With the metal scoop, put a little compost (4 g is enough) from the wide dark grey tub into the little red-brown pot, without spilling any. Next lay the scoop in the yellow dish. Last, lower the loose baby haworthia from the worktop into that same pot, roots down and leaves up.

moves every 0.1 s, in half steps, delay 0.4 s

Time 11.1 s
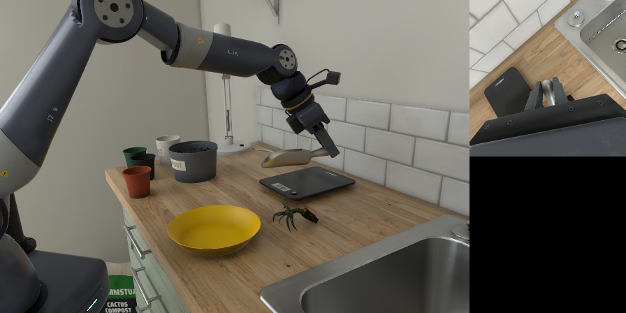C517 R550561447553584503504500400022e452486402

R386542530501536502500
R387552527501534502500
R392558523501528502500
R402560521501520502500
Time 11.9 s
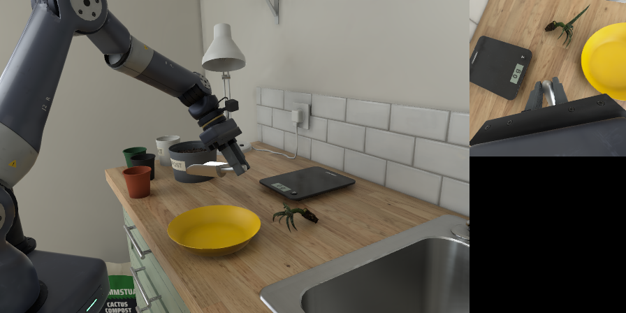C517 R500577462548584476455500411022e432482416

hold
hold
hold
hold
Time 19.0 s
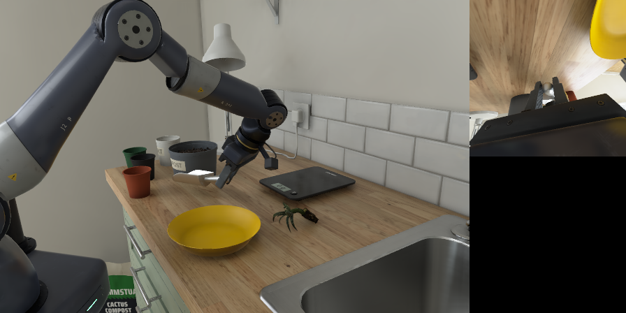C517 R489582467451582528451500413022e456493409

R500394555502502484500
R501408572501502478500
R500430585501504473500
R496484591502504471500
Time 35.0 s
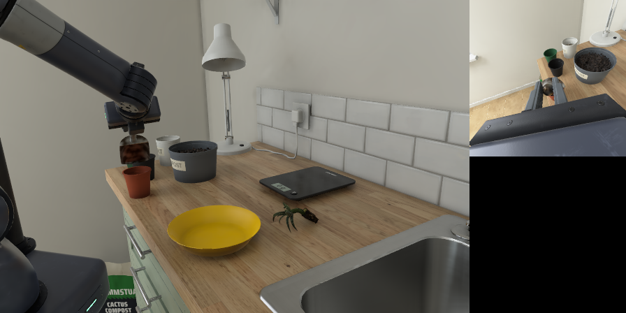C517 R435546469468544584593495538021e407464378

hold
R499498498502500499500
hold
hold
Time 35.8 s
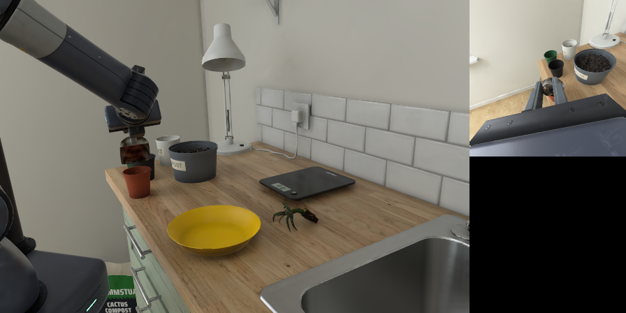C517 R436546469468542585593495537022e408464379

R492446527462498484500
R496446521461498480500
R512468497464490472500
R532500462467480464500
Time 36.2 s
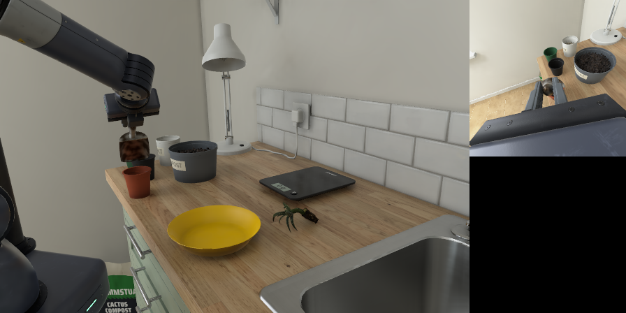C517 R435542472469553579592497539022e405463376

R540520441469474459500
R541528434470472456500
R540532432468470457500
R541536430468470457500
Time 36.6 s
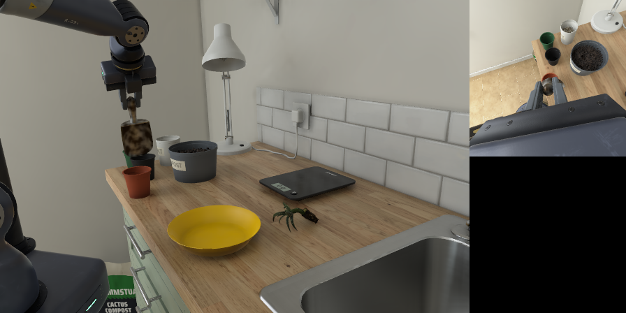C517 R436534473478579557588491546022e401463374

R540538430468470457500
R538538431468470457500
R536540432468470457500
R537542429468468457500
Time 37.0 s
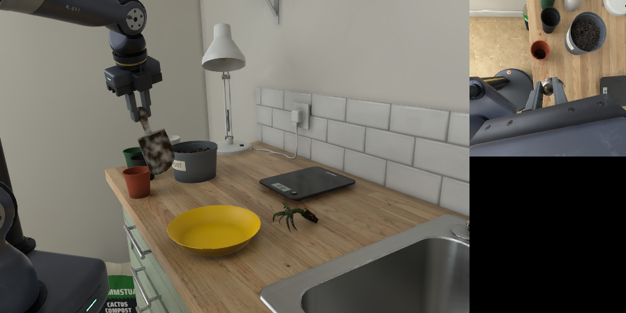C517 R445540459497594534571478567022e401463373

R533544431468468457500
R531546432468470457500
R530546434468470457500
R530548434468470457500
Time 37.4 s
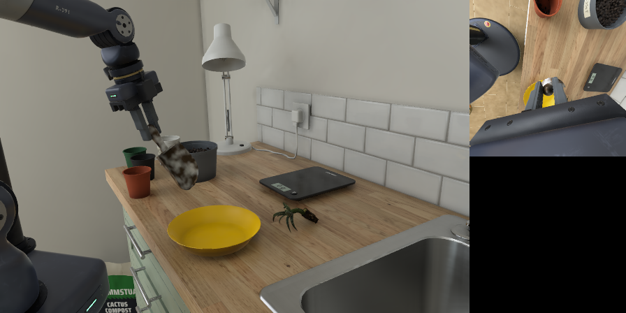C517 R454549445523596513546477586022e399463370

R524548439472472462500
R520544446475476467500
R513534459480482474500
R508524473486486482500
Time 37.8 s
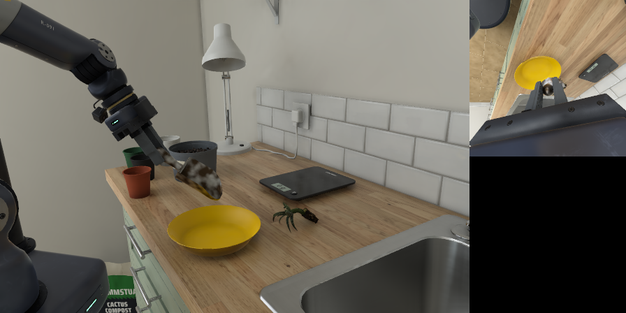C517 R462558431552585500519489598022e398463368

R504514483492492491500
R500504491
hold
hold
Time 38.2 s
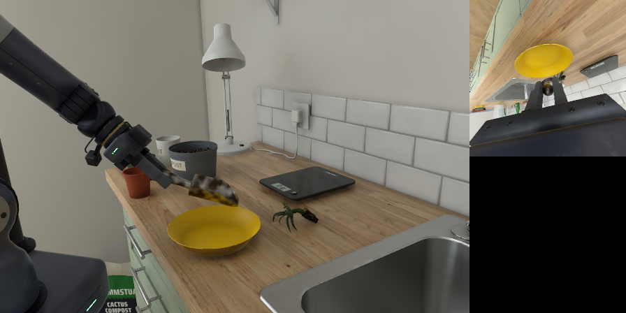C517 R466566421571570497501503600022e399463371

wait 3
R501498497499500498500
hold
hold
R501512497
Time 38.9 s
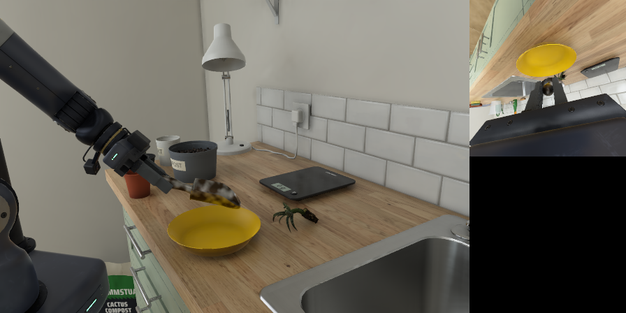C517 R467567420573569497499506600021e400463373

R505528496501500497500
R507544495504500494500
R508554494504500494500
R507550495502500495500
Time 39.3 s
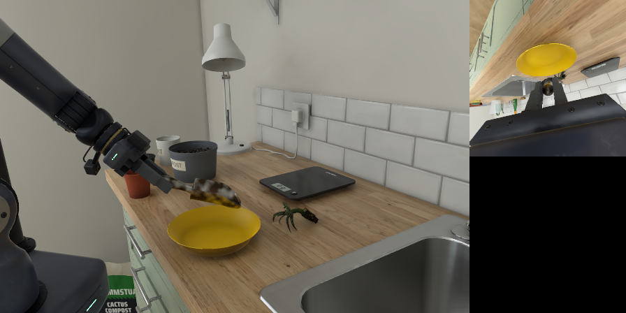C517 R467568420573568496499506600021e400463373

R503542497502502495500
R499532498
R499522498500500496500
R498510496
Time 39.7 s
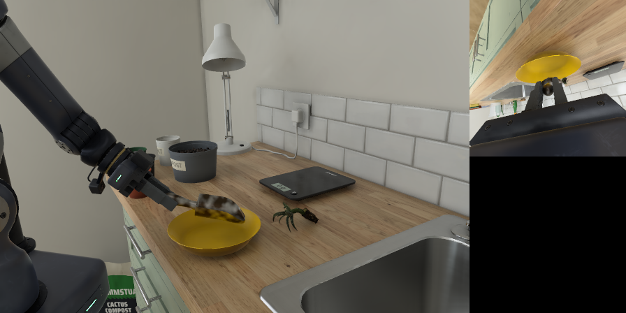C517 R469578419576565498499504600021e406464384

hold
R499498498500500500500
hold
hold
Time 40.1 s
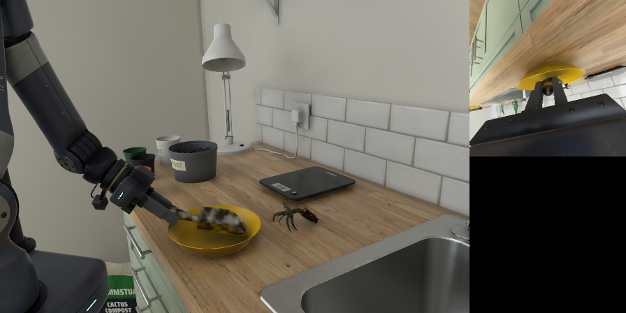C517 R469584419578563498500503600022e411467396

R501500497500500500517
hold
hold
R499498498
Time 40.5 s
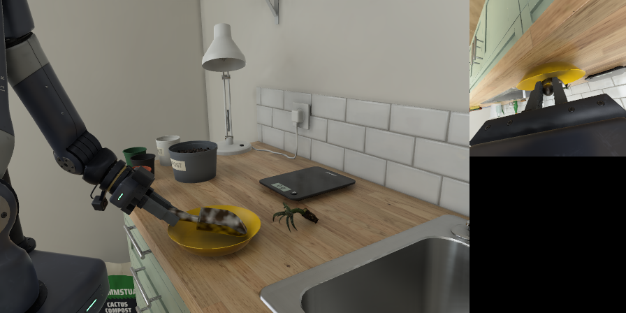C517 R469584419578563498500503600022e412467396

hold
hold
hold
R491480500
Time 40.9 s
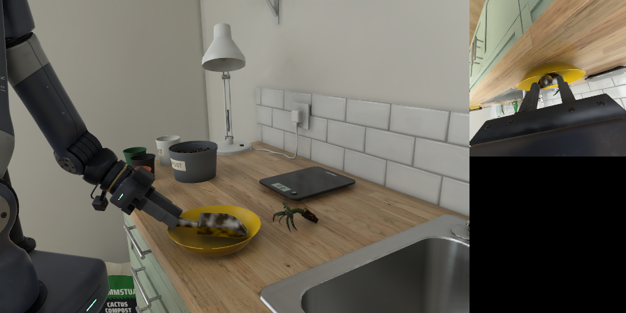C517 R469584419578563498500503600039e412467396

R482460499500500500494
R480448498503504501500
R485448500508512503500
R503464501514524507500
R522482501522536510500
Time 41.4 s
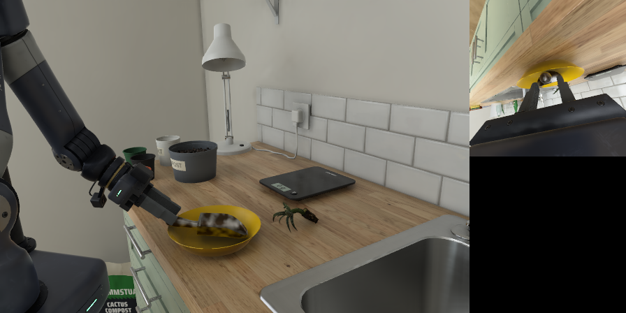C517 R468581420578563498500504600039e410467394

R536492502527548512500
R538492503532554512500
R538492503534556513500
R540494502534556513500
